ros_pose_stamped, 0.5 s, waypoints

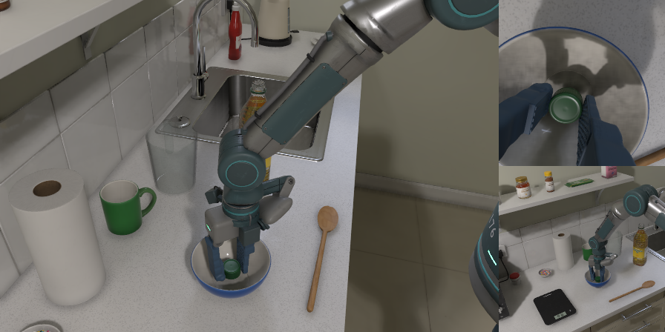R 638 155 951, -1 -1 -100, -75 -66 2, 35. Camera 517 678 1573, 17 -79 -59, -97 -24 4
pose: {position: {x: 0.6383, y: 0.1554, z: 0.9508}, orientation: {x: 0.911, y: -0.413, z: -0.003, w: 0.008}}
gripper: {position: 0.0350}

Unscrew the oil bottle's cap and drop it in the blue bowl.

pose: {position: {x: 0.6382, y: 0.1553, z: 0.9297}, orientation: {x: 0.911, y: -0.413, z: -0.003, w: 0.003}}
gripper: {position: 0.0255}
